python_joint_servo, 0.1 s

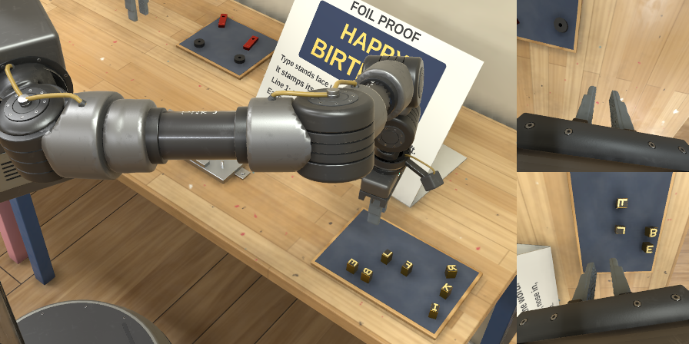R joints 100 38 -117 84 -70 10 10, 576 -351 79, -1 0 -100, -81 -59 0, 23. L joints 114 55 -122 129 -73 3 -86, 403 361 119, 0 0 -100, -91 -41 0, 23. Torso joints 768. Base. Camera -10 -1035 1055, 32 63 -71, 89 -45 1
right.servo_j([1.745, 0.658, -2.036, 1.461, -1.230, 0.183, 0.169])
right.gripper.move(0.023)
left.servo_j([1.982, 0.968, -2.123, 2.254, -1.267, 0.051, -1.494])
left.gripper.move(0.023)
torso.move(0.768)
base.move(0.000, 0.000, 0.000)

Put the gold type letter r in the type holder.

right.servo_j([1.702, 0.654, -2.040, 1.207, -1.237, 0.232, 0.398])
left.servo_j([1.983, 0.969, -2.123, 2.254, -1.267, 0.052, -1.495])
